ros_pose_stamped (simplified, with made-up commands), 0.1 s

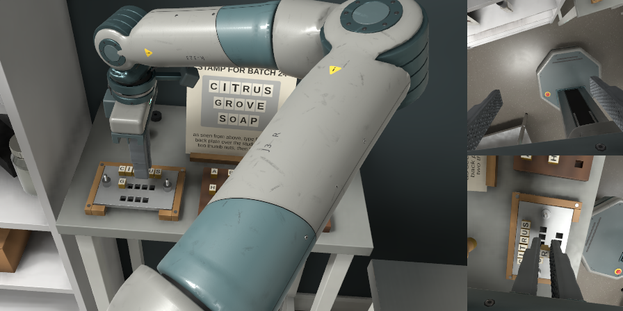R 548 -102 979, 0 0 -100, -99 -14 0, 14. L 331 162 1233, 0 0 -100, 0 -100 0, 128. Camera 6 -332 1611, 69 9 -72, 19 -98 6
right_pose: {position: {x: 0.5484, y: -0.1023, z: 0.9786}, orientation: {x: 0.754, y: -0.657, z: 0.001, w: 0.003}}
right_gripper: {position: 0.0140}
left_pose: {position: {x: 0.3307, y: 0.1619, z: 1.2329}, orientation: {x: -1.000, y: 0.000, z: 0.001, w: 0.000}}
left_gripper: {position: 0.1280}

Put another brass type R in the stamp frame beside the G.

right_pose: {position: {x: 0.5494, y: -0.0803, z: 0.9588}, orientation: {x: 0.754, y: -0.657, z: 0.000, w: -0.001}}
right_gripper: {position: 0.0071}
left_pose: {position: {x: 0.3307, y: 0.1619, z: 1.2328}, orientation: {x: -1.000, y: -0.001, z: 0.001, w: 0.000}}
